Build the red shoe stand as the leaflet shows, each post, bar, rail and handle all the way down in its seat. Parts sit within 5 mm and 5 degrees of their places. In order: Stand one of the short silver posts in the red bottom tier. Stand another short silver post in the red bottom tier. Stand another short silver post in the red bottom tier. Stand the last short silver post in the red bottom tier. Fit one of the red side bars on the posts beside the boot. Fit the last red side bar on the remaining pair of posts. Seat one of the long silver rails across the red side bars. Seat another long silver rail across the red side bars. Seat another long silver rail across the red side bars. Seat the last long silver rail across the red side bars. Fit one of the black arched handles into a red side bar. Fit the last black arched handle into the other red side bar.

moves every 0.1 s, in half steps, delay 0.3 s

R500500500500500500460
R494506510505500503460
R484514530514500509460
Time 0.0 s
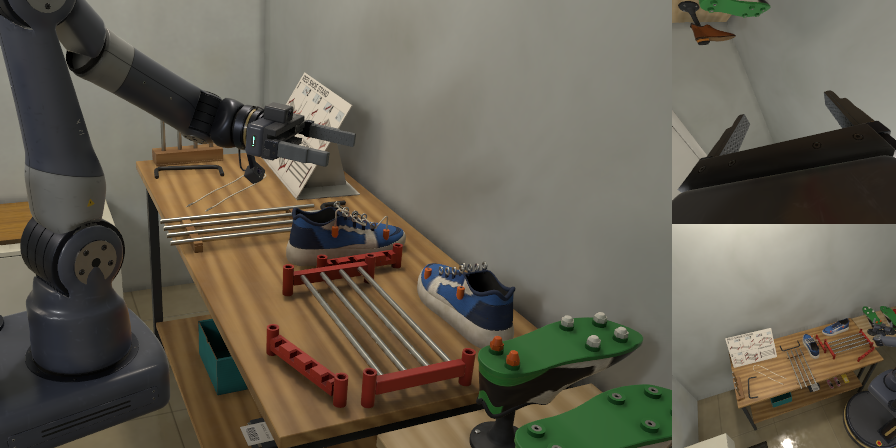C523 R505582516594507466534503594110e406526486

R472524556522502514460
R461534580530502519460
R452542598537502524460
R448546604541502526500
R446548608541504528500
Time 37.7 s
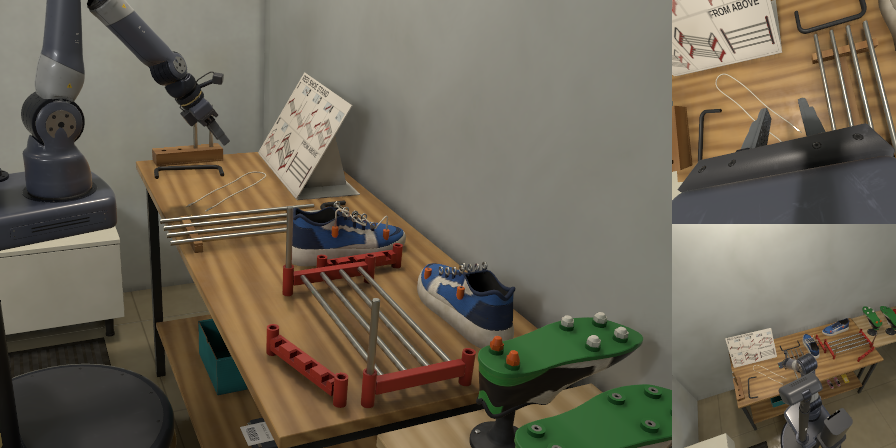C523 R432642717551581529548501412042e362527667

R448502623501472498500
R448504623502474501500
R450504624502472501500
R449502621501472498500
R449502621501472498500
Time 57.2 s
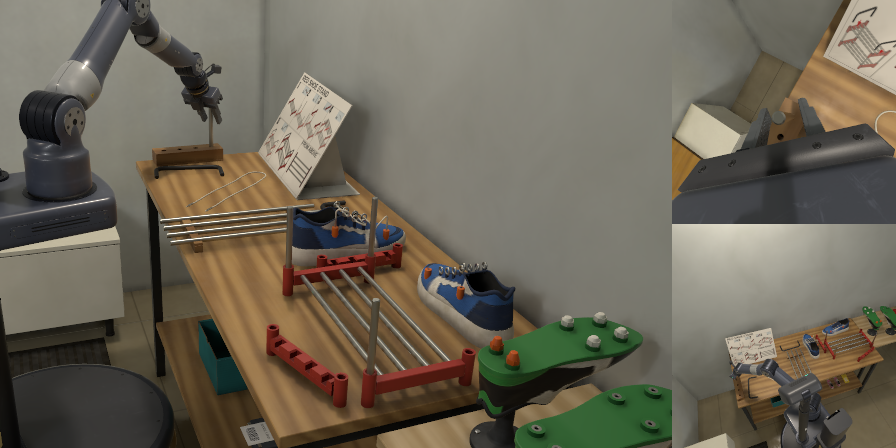C523 R409659819521584550592500461042e373561724

R501498498500500500460
hold
hold
hold
R499498497500500500467
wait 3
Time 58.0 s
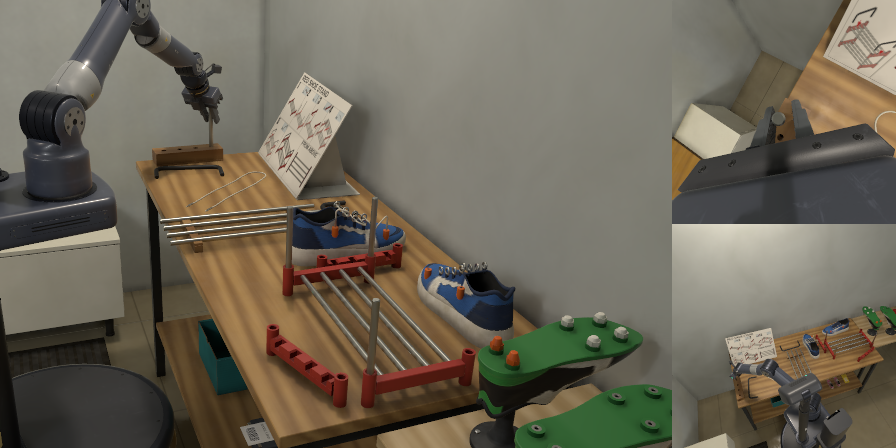C523 R410659819521584550592500461020e373562724

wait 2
R499474497
R499450497
R500432496
R505430489500502500500
R526436462500508500500
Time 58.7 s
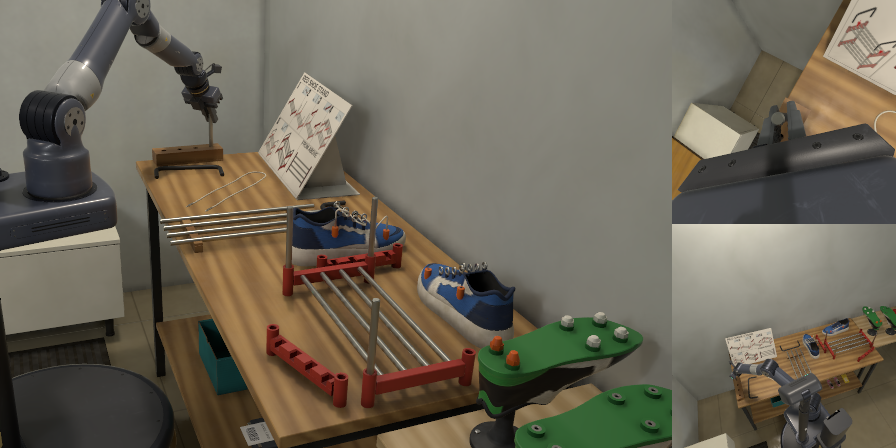C523 R410658819521584550592500461012e373561724

R549450432500514500500
R564456410500518500500
R569458404500520500500
R571458400500520500500
R572458399500520500500
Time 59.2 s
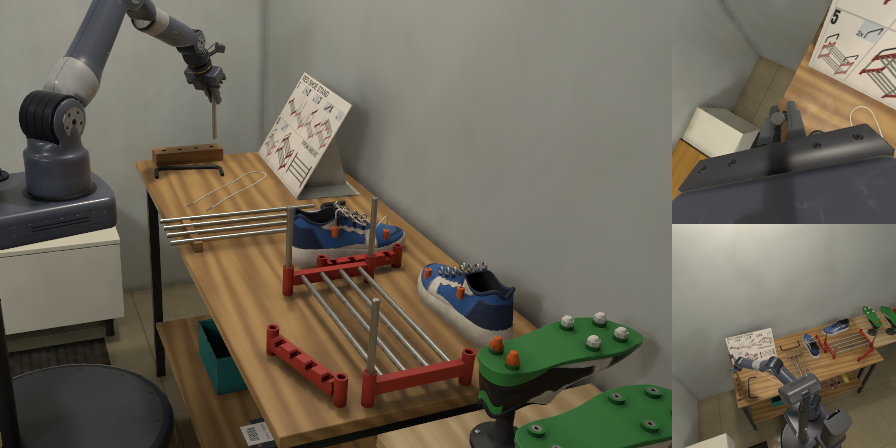C523 R415641812523584549590500456012e372551714

R573458400500522500500
R572460401498522499500
R568462405498520499500
R559466416500516500500
R545474434500514500500
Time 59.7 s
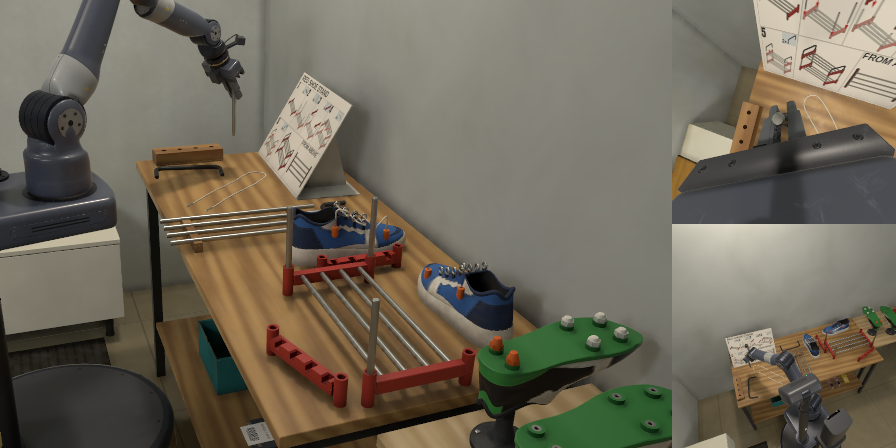C523 R435630786532584544580501440012e375540698

R530482455500510500500
R516490477
hold
hold
R498498499
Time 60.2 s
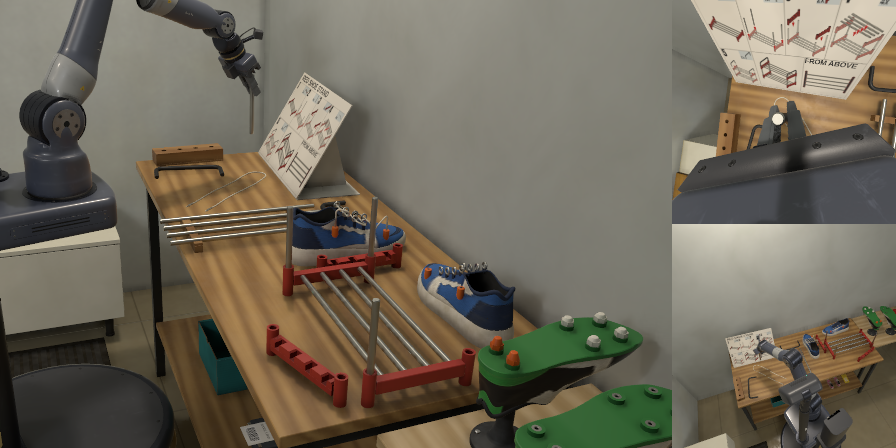C523 R449623766538584539571501429012e375536687

hold
B499497500
B498492500
B497486500
B495480500
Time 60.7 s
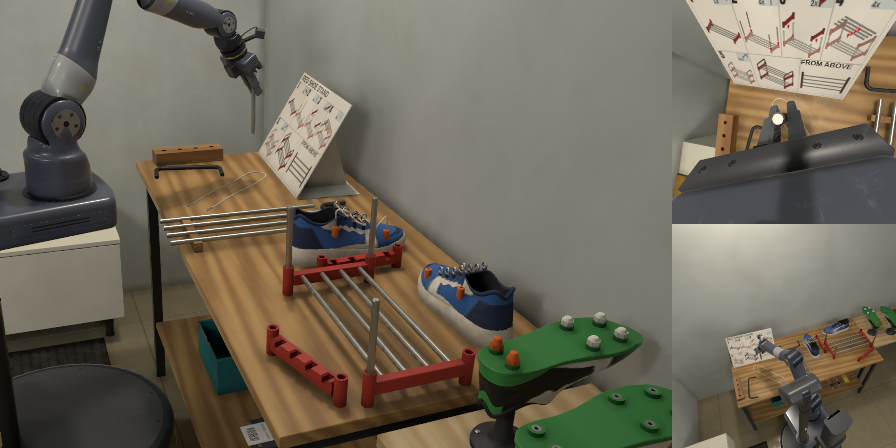C523 R450622765538584538571501429012e375536687

B493474500
B492468500
B491464500
B490459500
B489454500
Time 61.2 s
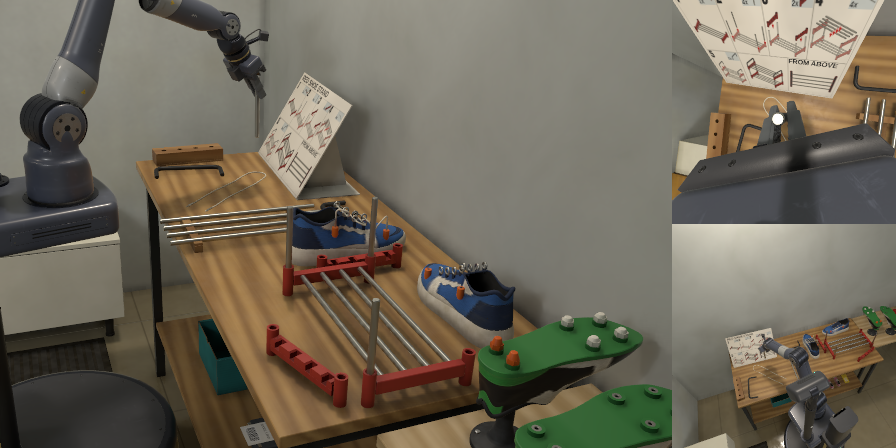C523 R453622756538584538570501429012e379536679

B488450500
B486446500
B485442500
B485438500
B484435500
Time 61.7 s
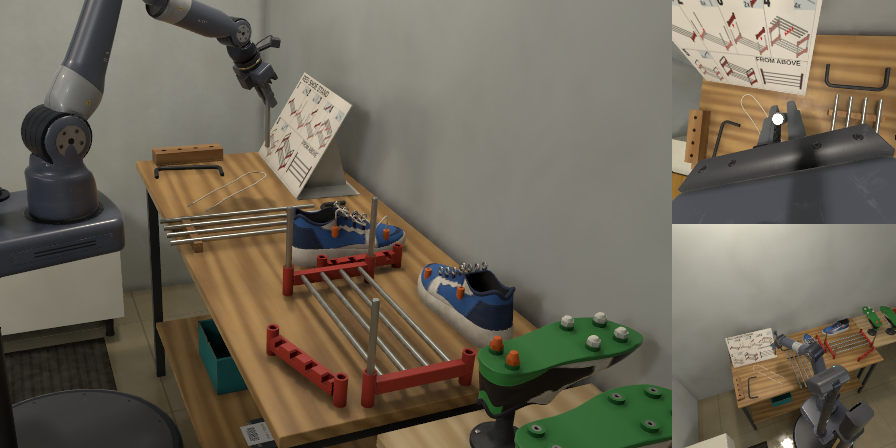C523 R463622732538584538571501429012e388536657

B483433500
B483431500
B483430500
B483430500
B482428500
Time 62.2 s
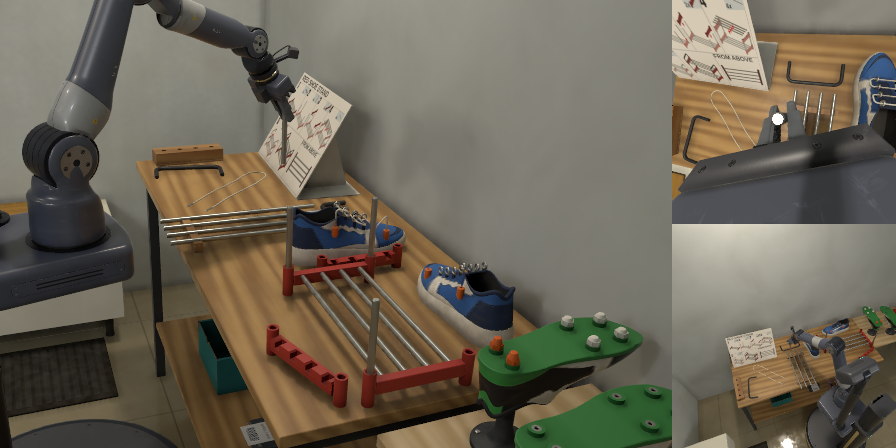C523 R476622699538584538571501429012e401536624

B482428500
B482429500
B482429500
B483431500
B484433500
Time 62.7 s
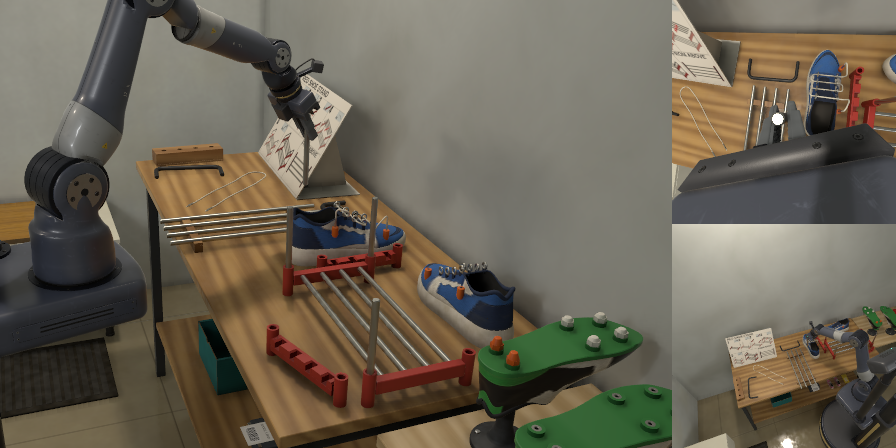C523 R492622662538584539571501429012e416536587

B484436500
B484438500
B486442500
B487446500
B487450500
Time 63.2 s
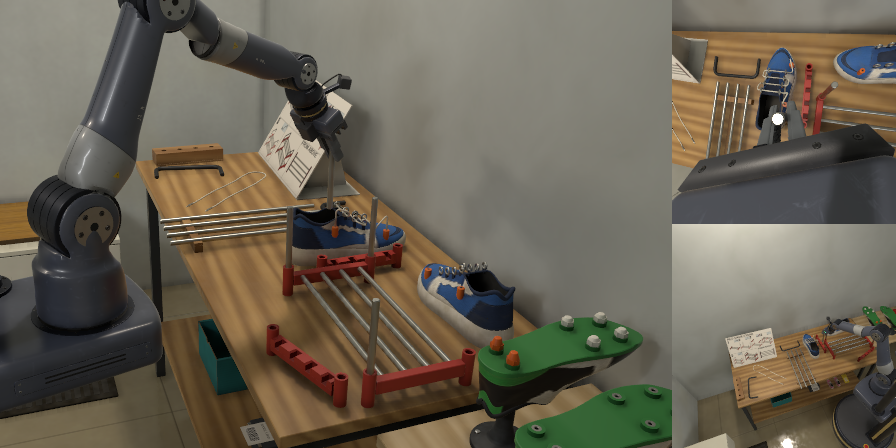C523 R506622627538584538571501429012e430536552

B488454500
B490458500
B491462500
B492469500
B494475500
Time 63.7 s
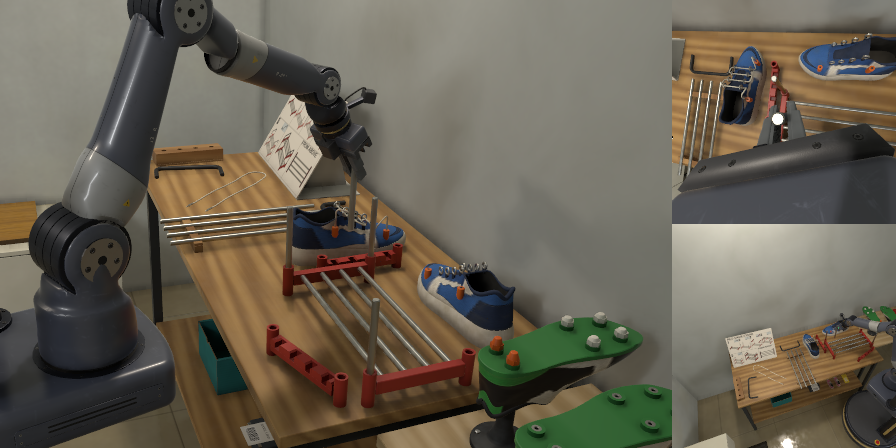C523 R516622601538584539571501429012e441536524

B495480500
B496485500
B498491500
hold
hold
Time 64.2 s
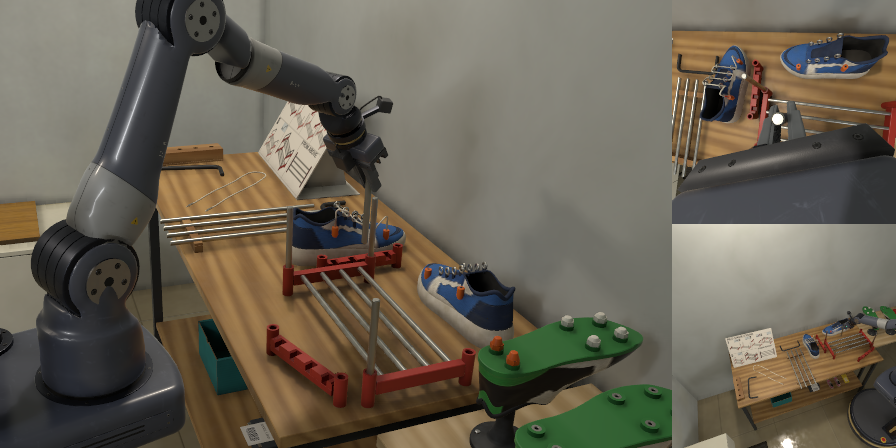C523 R522622586538584539571501429012e448536509

hold
hold
R501500494
R513504480500504500500
R529508461500508500500
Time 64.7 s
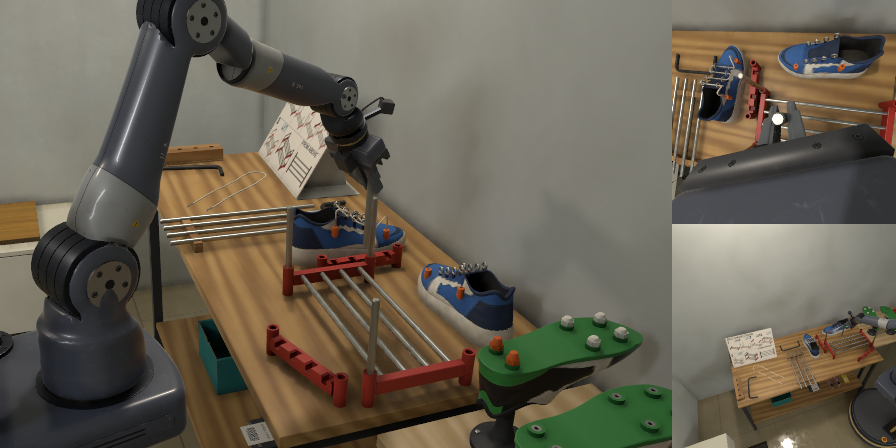C523 R523622585538584538571501429012e449536507

R548514438500512500500
R559520419500514500500
R568524408500518500500
R574526402500520500500
R574526402500518500500
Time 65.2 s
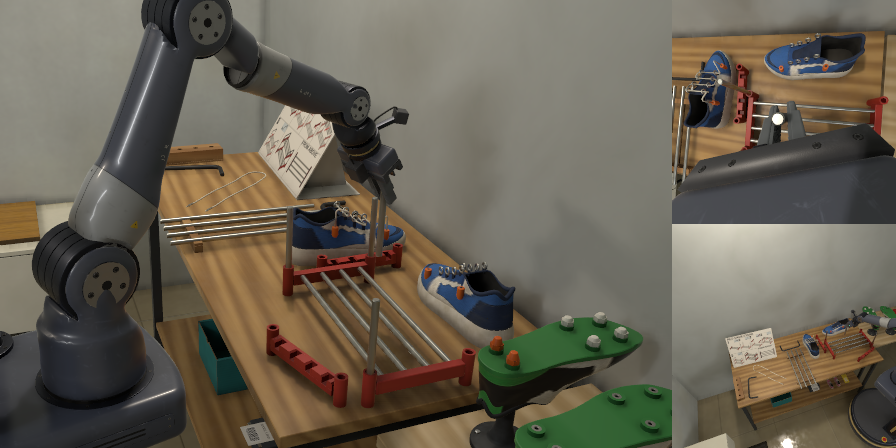C523 R531625576540584536566501425012e451536505

R572526401498518499500
R573524400498520499500
R573524404500520500500
R567522410500518500500
R560522417498516499500
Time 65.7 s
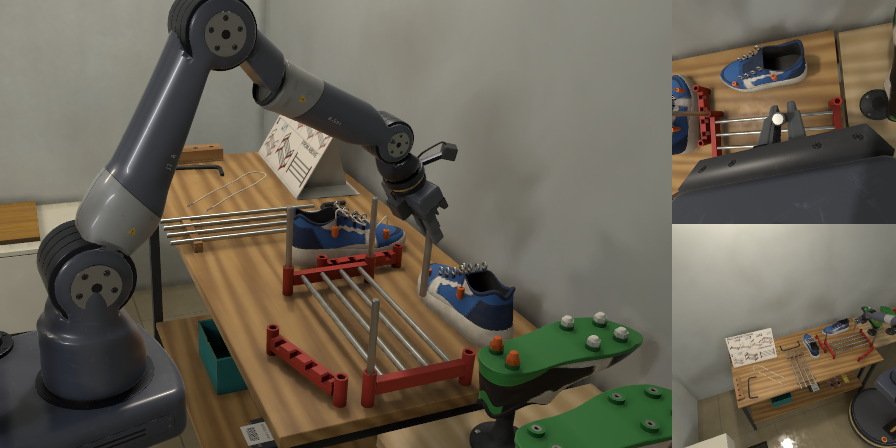C523 R551632550546584528552501414012e460538499

R546516437498512499500
R532510456500508500500
R515504476500506500500
hold
hold
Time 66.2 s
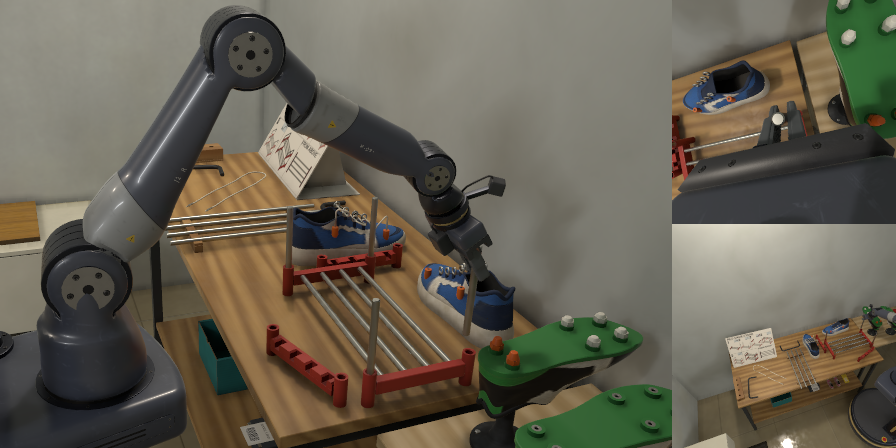C523 R567638529549585521539501408012e470543493

hold
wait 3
R497498501
hold
hold
hold
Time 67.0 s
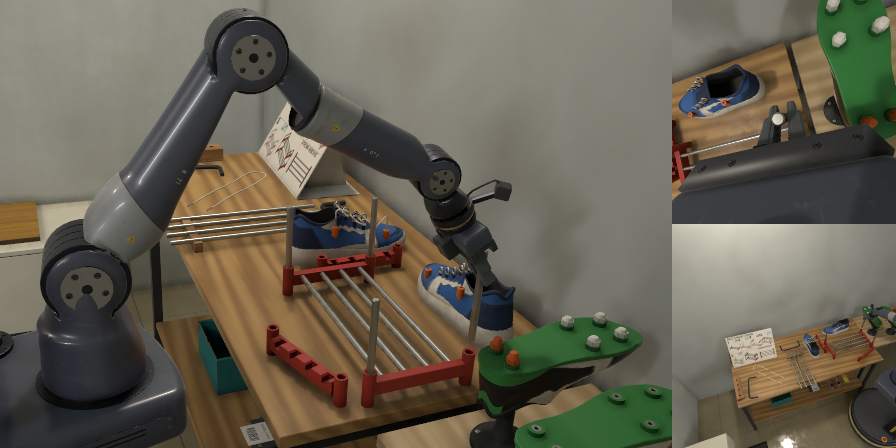C523 R569638527549585520537500407012e471543493

R498512499501498498500
R497526498
R498530496
R499524497
R498520499
R498516499
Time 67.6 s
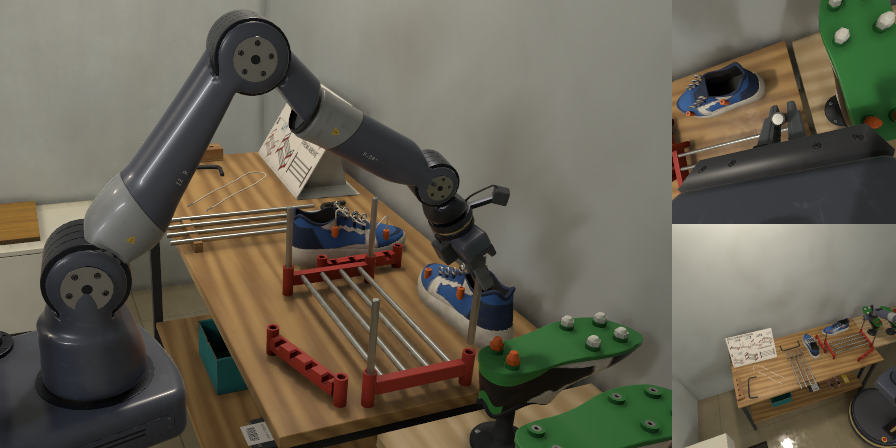C523 R568641527550584521538501408012e472544493

hold
hold
hold
R498514499
R498530499
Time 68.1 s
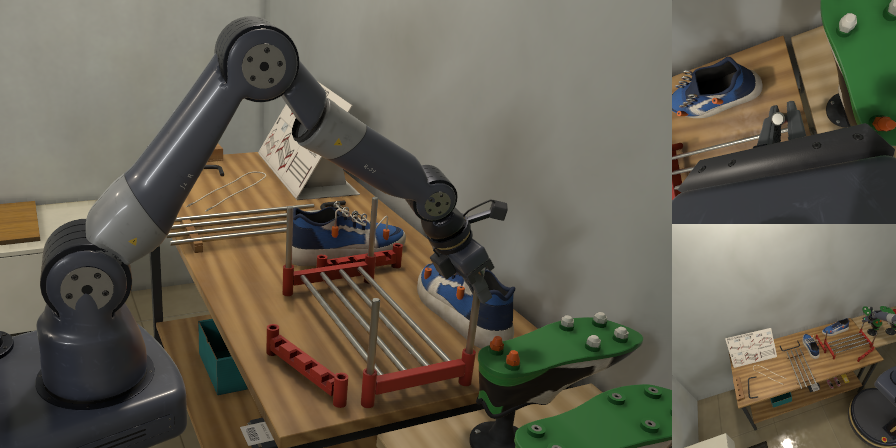C523 R568647527550584521538500408012e475546494

R500536500
R500530500
R498518499
hold
R498506499
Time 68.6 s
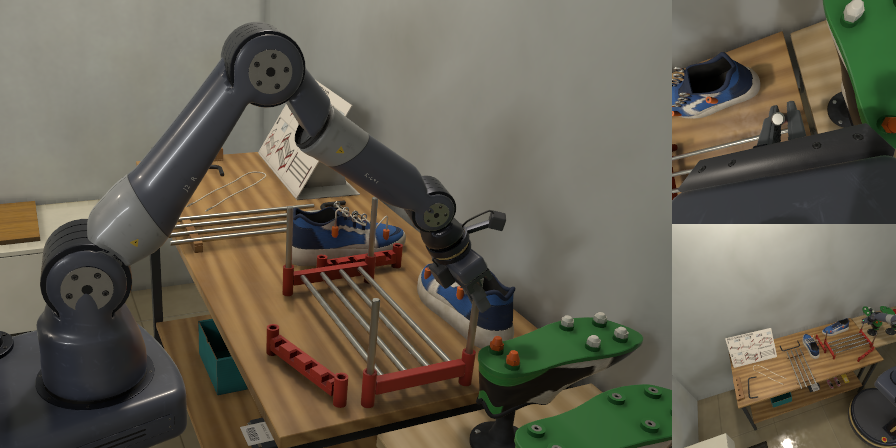C523 R568652527550584521538500408012e477548494

hold
hold
R498504499500500500522
R498502499
R500496500
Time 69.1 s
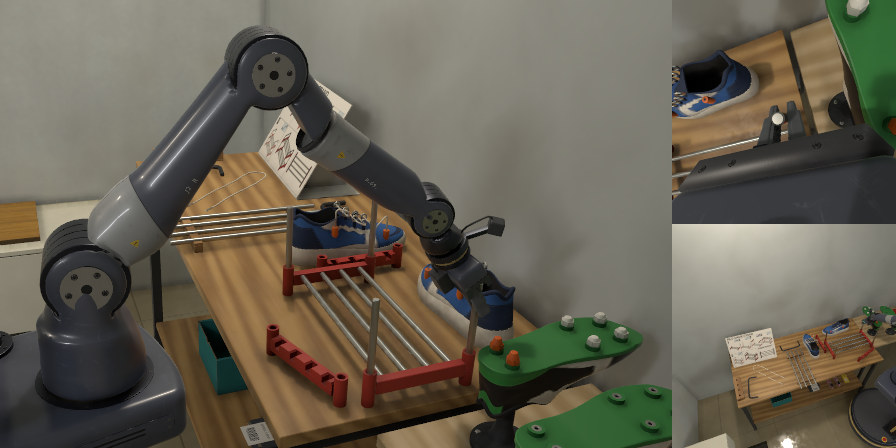C523 R568653527550584521538500408012e478549495

hold
hold
hold
hold
hold
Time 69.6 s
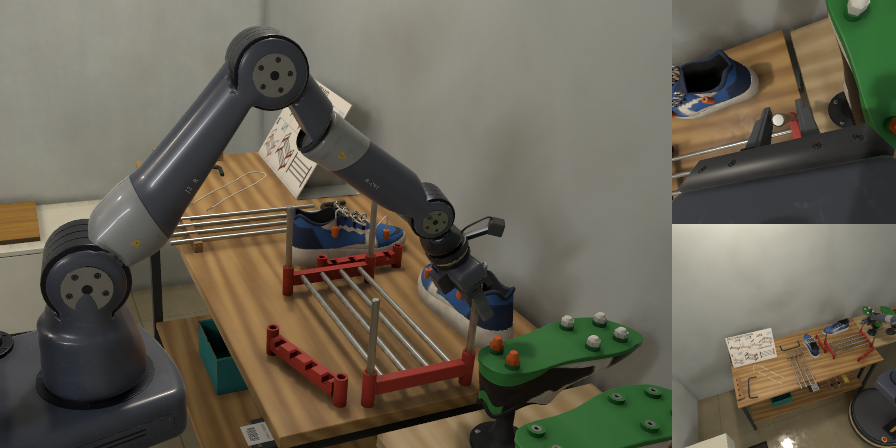C523 R568654527550584521538500408034e478549495

hold
R487480494
R473462490500500500512
R454450491496492502500
R441454497491480504500
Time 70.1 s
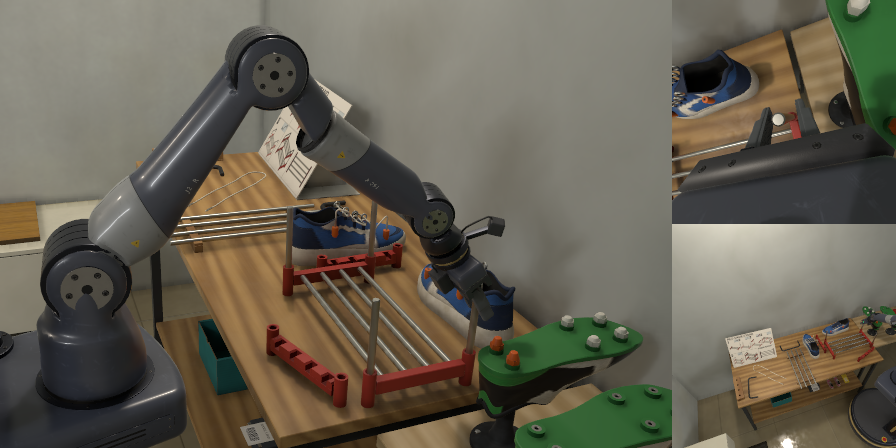C523 R568653527550584521538500408034e478549495

R429480513485460505500
R424514528480444509500
R422530534478438510500
R423530530476438509500
R420528523479436508500
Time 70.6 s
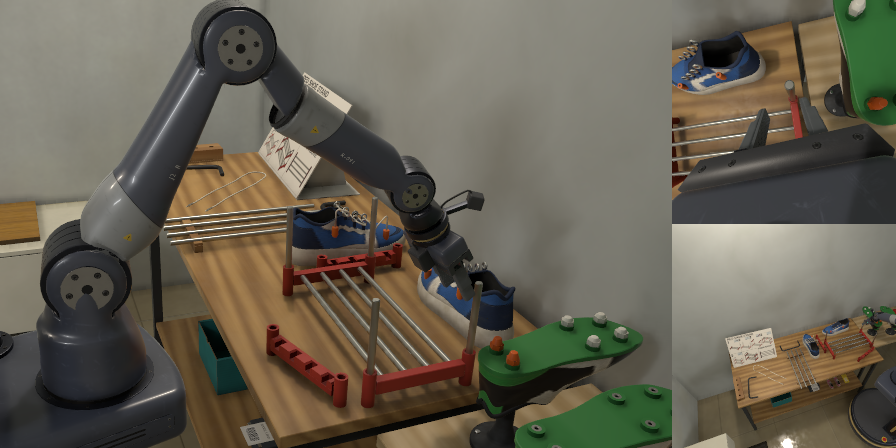C523 R556644527545586523552495415046e467540492

R421528515483436508500
R420528505486434508500
R422528497486434508500
R421528487490432508500
R422528478495432509500
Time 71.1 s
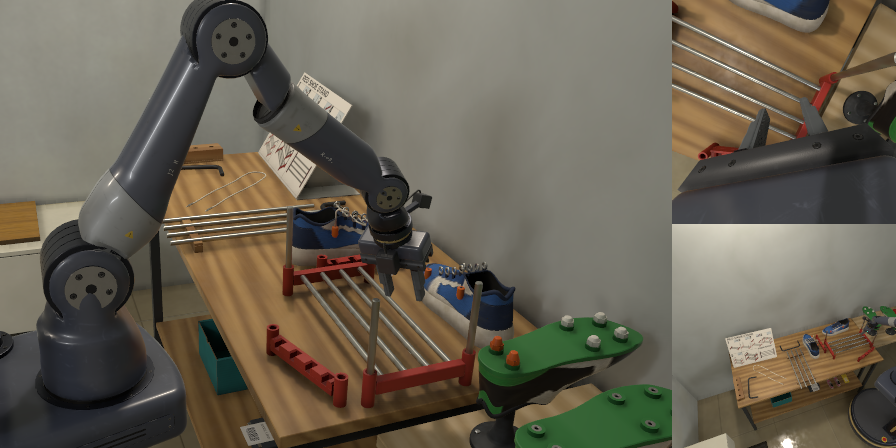C523 R534652534523594525591488461046e464539495

R423526469498432508500
R424526463498432508500
R430526461499438509500
R438522464499444509500
R451516472499456506500
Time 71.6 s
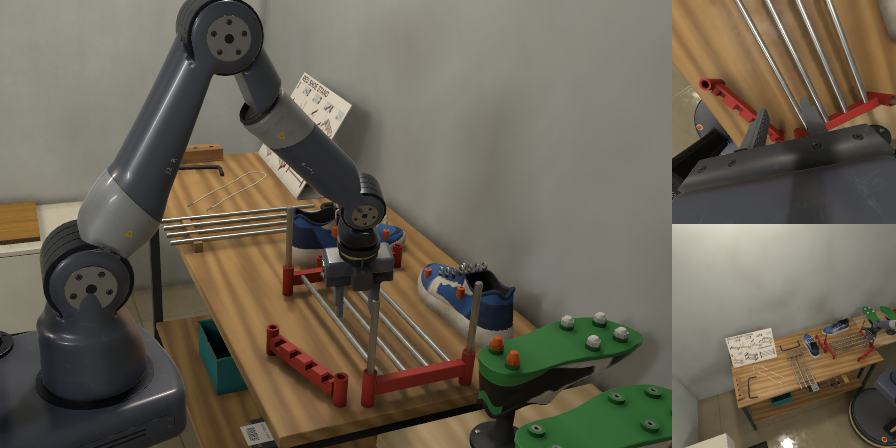C523 R513660530501597525597493523046e463538494

R468510480498470503500
R483506490499486502500
R495502497
hold
hold
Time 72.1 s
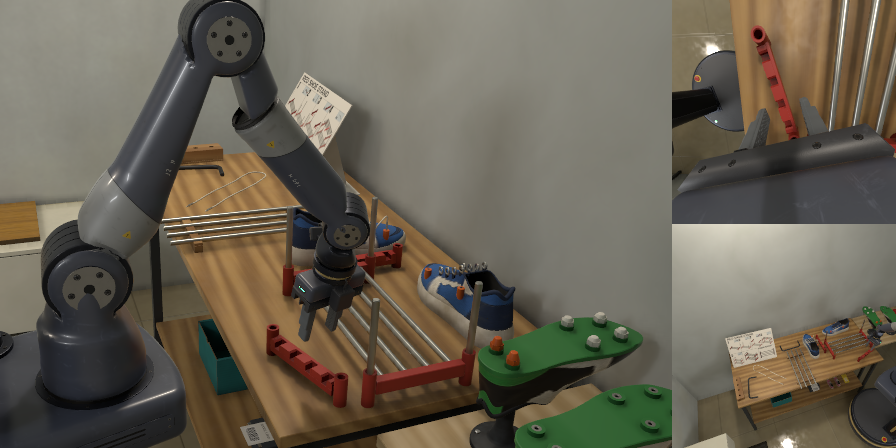C523 R499665522485597520577499564046e464538493

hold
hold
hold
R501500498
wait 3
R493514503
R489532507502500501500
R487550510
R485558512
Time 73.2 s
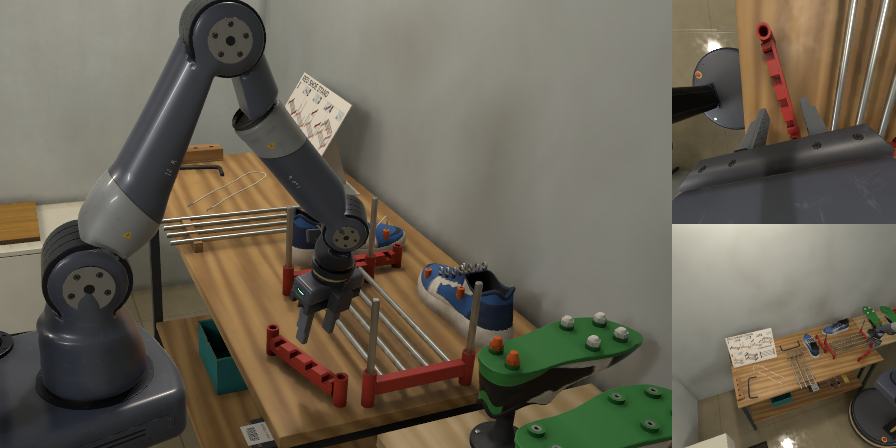C523 R498666521484597520576499565046e464538493

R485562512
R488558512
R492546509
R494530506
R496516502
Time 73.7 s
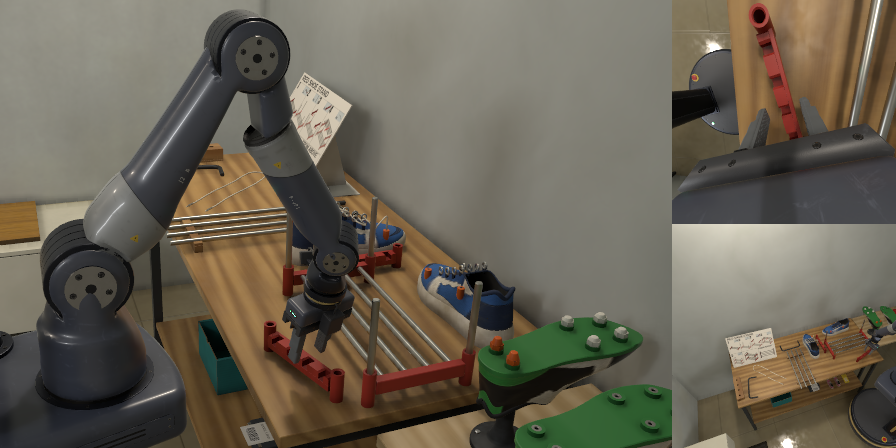C523 R495679524484597520576499565046e472545498

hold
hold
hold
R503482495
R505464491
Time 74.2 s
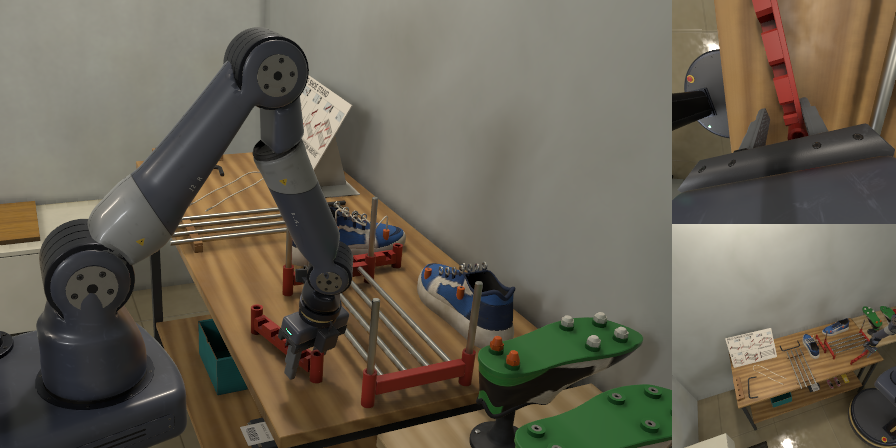C523 R494687526484597520576499565046e477550502

R507448488
R510438487
R511434486
R509438485
R507450488
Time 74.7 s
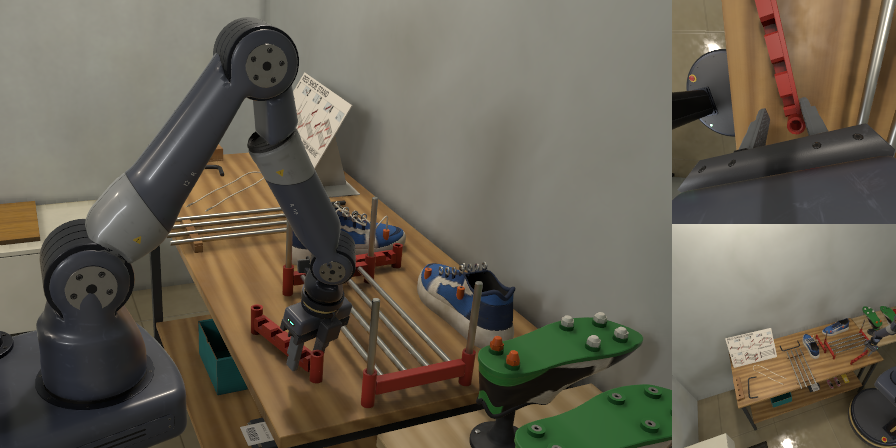C523 R495680525484597521576499565046e473546499

R505464491
R503482495
hold
hold
hold
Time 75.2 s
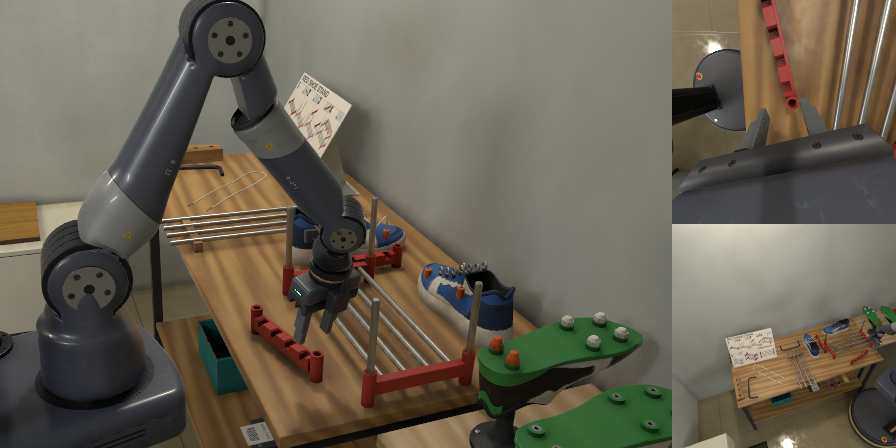C523 R497666522484597521576499565046e463538493

R487502520
R474504543500502500500
R462508561500504500500
R458512568500504500500
R461530560500504500500
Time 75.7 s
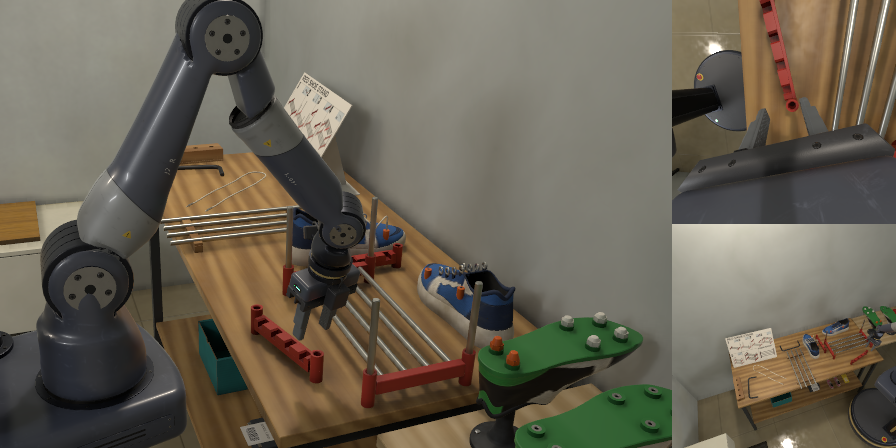C523 R496665524484597521576499565046e463538493

R468550548
R477568533
R485574521
R490564513
R493544507
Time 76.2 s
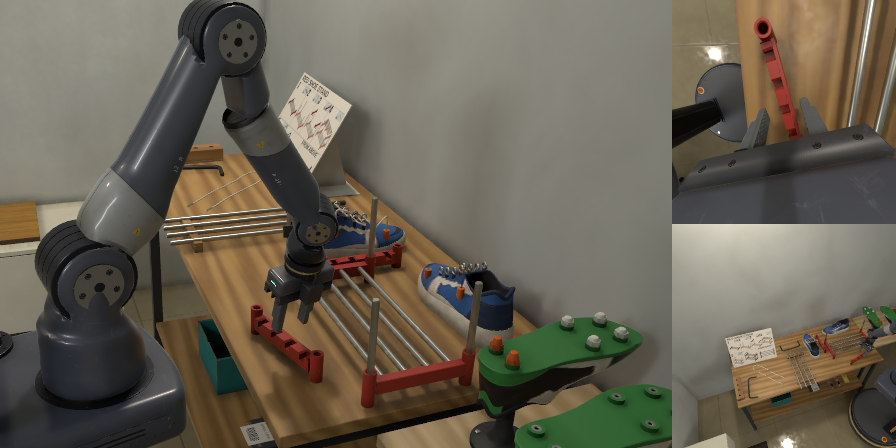C523 R486674540485597520578499562046e462541504

R495522504
R497508501
hold
hold
R499498497500500500460
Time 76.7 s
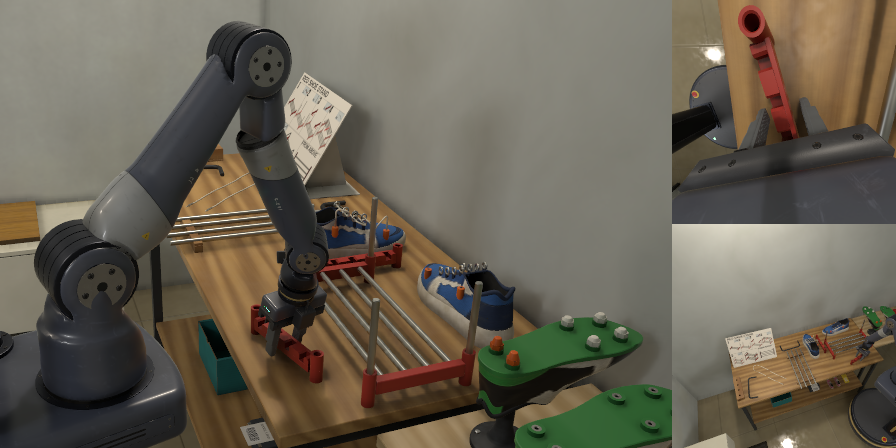C523 R484687543485597521578499562046e470550513

R499498497500500500460
R500498500500500500460
R500498500
hold
hold
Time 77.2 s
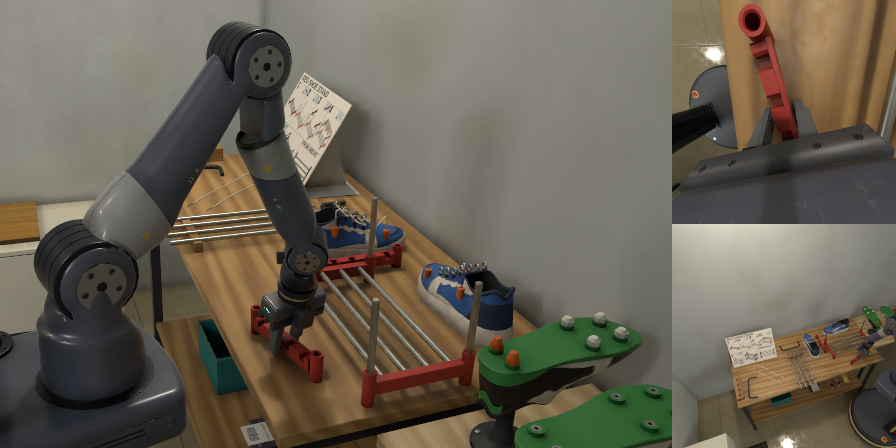C523 R484687543485597521578499562027e470550513

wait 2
R499478497
R502454497500504500500
R515430491500514500500
R529414483502528501500
R545406473502542501500
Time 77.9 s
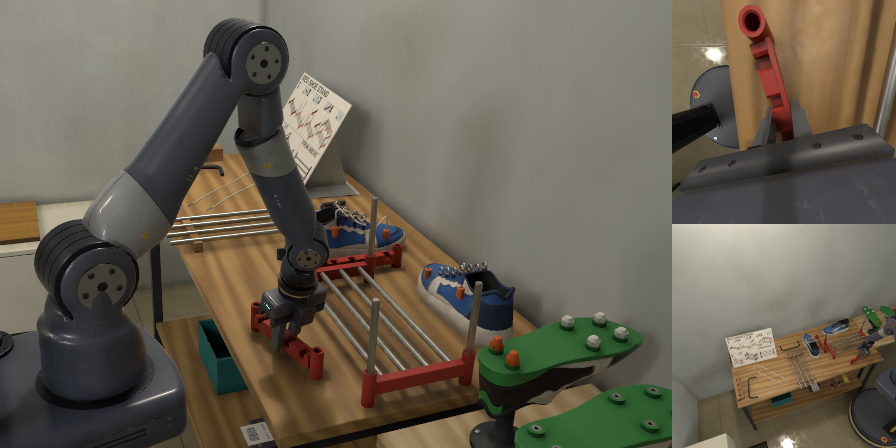C523 R484684543485597521579499562022e469549513

R555404468500550500500
R560402467500554500500
R563402466500556500500
R565408463499560502500
R569412460500564500500
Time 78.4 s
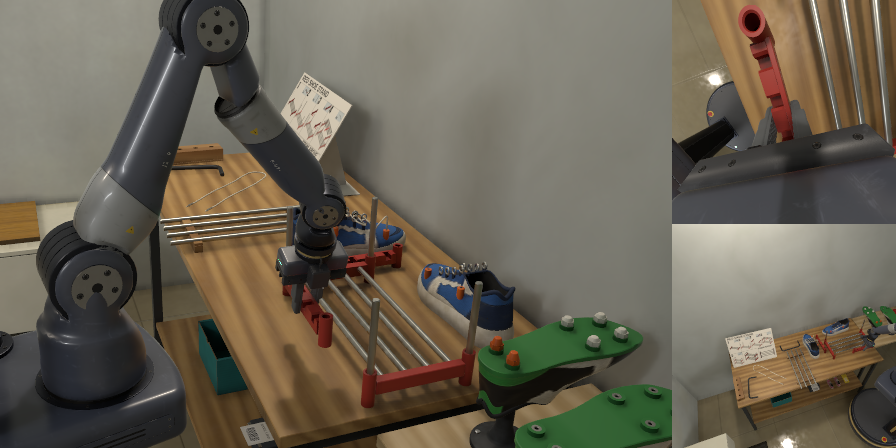C523 R495660537492596526595499532022e457536498

R572426460500564500500
R573440458498566499500
R575454459498566499500
R573466458500566500500
R574480456500568500500
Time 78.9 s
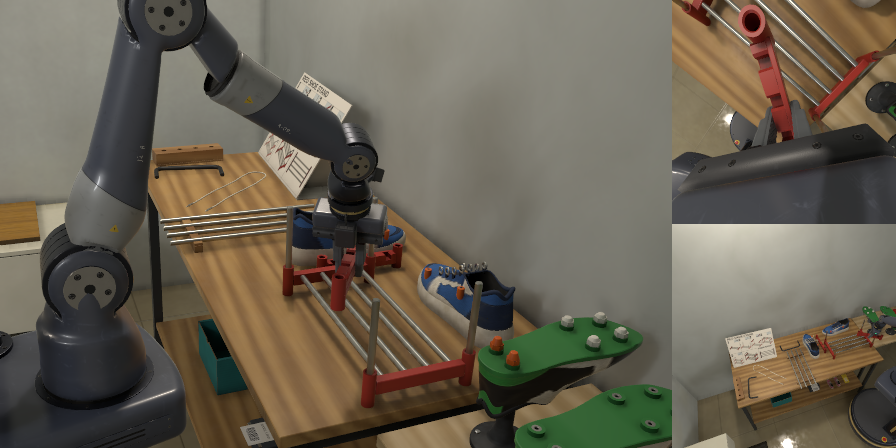C523 R514637527507596526597500474022e446530487

R571490457500566500500
R565496460500560500500
R558498463500554500500
R544500471501542498500
R528498482499528497500
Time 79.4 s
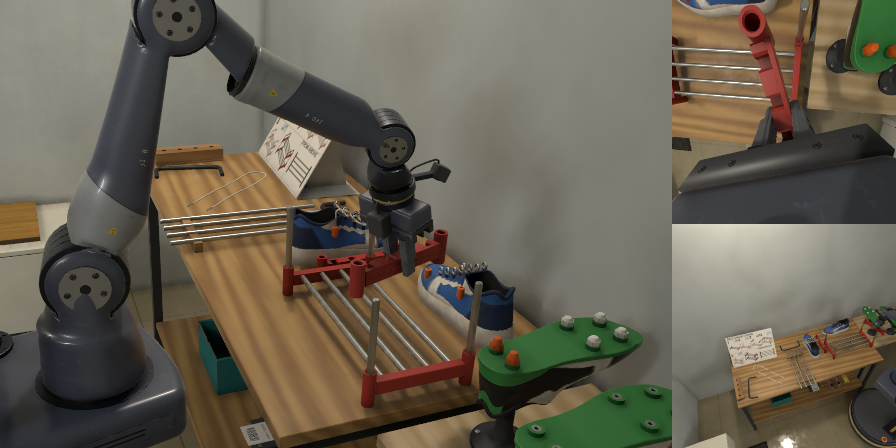C523 R533630515520596517564501423022e450531485

R513498490498516499500
hold
hold
hold
hold
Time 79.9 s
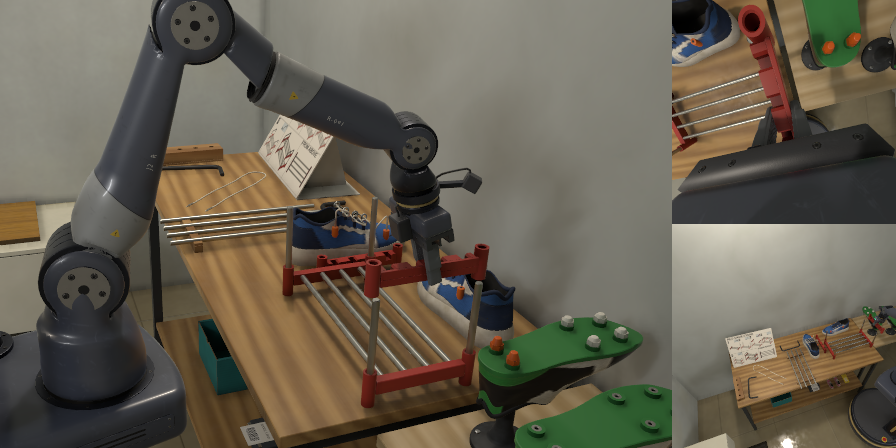C523 R542630510524596510539500408022e456533485

R505506519
R512516538
R512526538
R509528524
R504526512
R501520503
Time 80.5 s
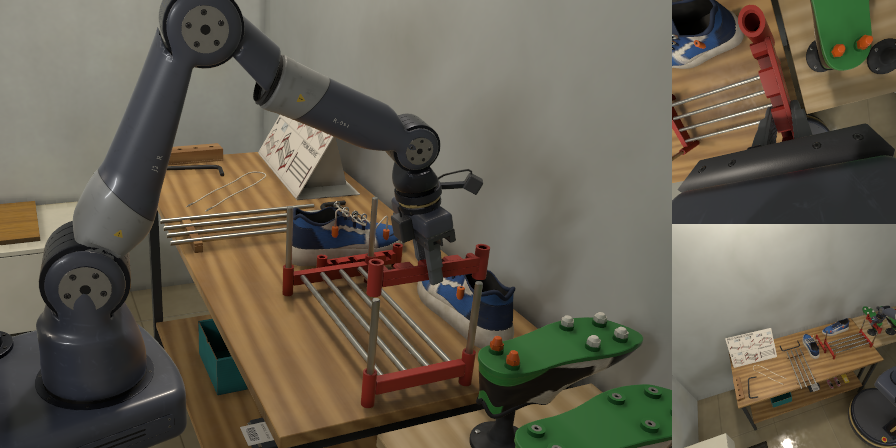C523 R544633515524597510539500408022e458535487

R498512499
hold
hold
hold
R498508499
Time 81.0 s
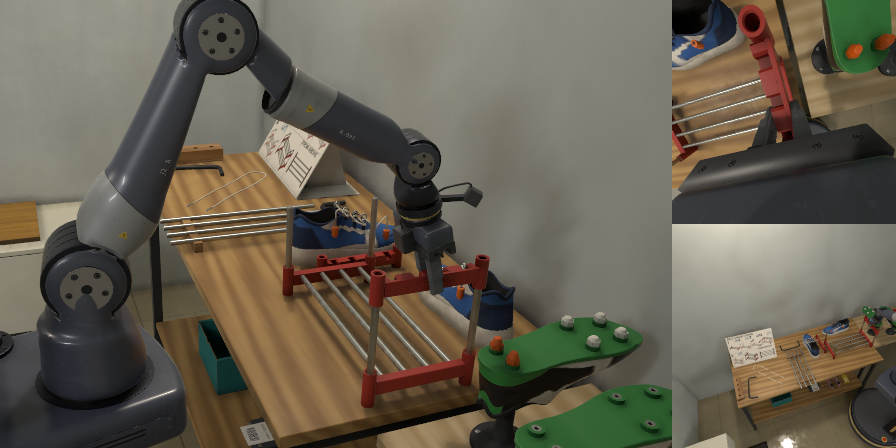C523 R545639517524596510539500408022e462537489

R500520500
R500524500
R498520499
R498510499
hold
hold
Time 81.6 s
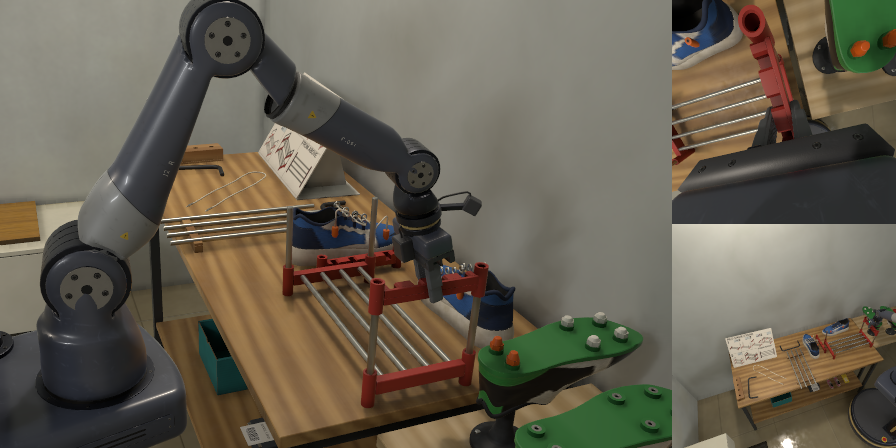C523 R545643517524596510539500408022e464538490

R498502499502500501520
R498500499
R499500497500500500500
hold
hold
hold
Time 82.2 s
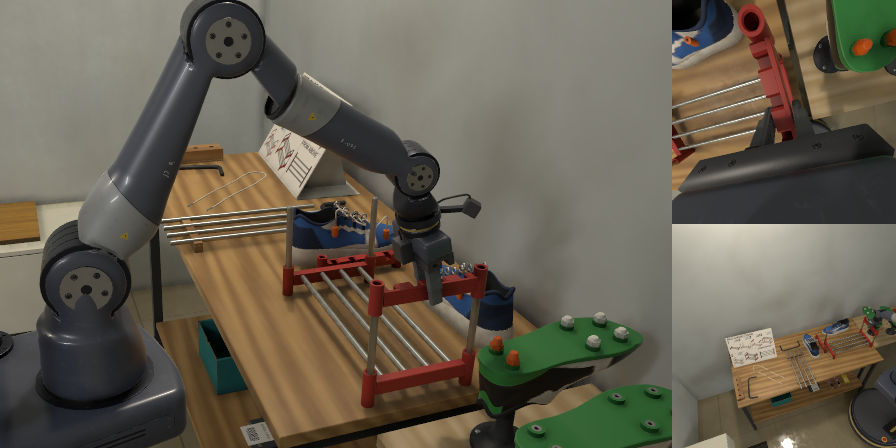C523 R545643517524597511539501408030e464538490

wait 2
R494476499
R488450497500498500504
R485428512502496497500
R486418534504492490500
R491416567507484485500
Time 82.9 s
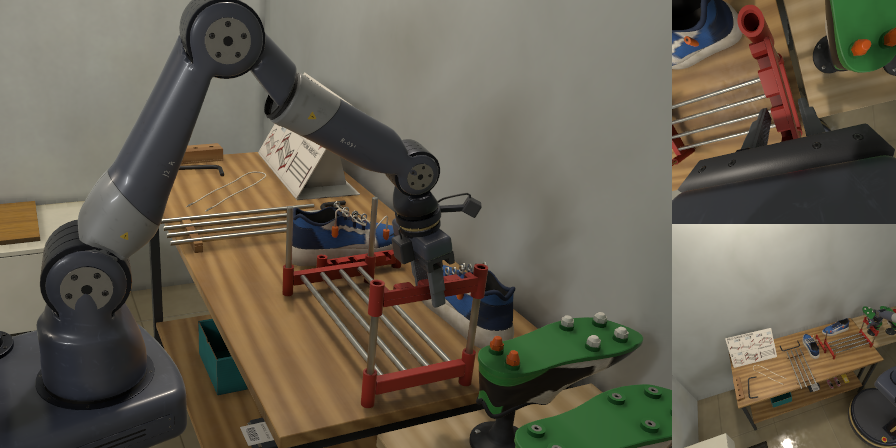C523 R545641517524596511539500408042e463538490

R495422593509478482500
R492434608510476480500
R485444615509474482500
R474460618507474485500
R464476619507472488500
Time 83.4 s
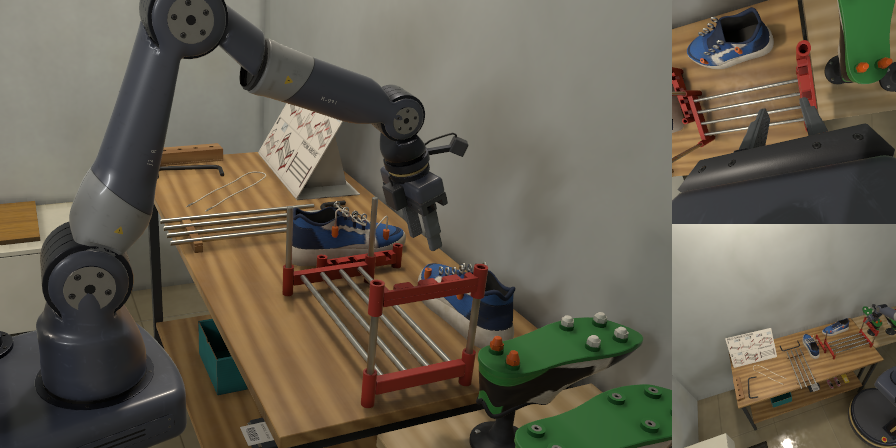C523 R542621531532593518549500413046e452532490

R455492618507472493500
R450506615506472494500
R444522611504472498500
R441536604501474498500
R439550599499476502500
